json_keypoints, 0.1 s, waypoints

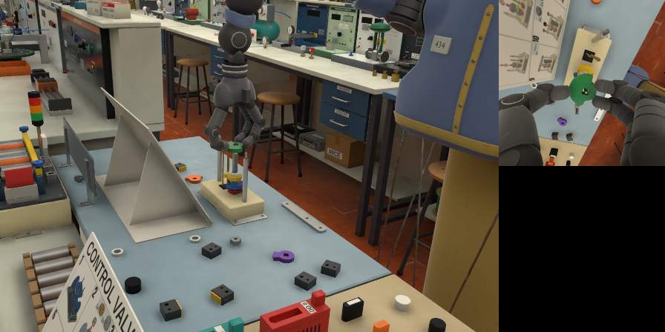R 673 -198 170, -1 0 -100, -97 -23 1, 36, tips 0 -30 159, 15 29 160, -15 28 160. Base. Camera 1208 801 567, -47 -80 -37, -87 49 3
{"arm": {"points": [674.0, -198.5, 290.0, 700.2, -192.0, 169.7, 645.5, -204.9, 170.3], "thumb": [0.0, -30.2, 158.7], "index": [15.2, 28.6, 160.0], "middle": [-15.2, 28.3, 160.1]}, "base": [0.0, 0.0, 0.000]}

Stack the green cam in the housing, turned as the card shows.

{"arm": {"points": [673.4, -199.3, 277.7, 692.7, -194.4, 157.5, 652.2, -204.0, 157.9], "thumb": [0.0, -22.9, 155.4], "index": [15.2, 22.9, 157.7], "middle": [-15.2, 21.9, 157.8]}, "base": [0.3, 0.2, 0.000]}
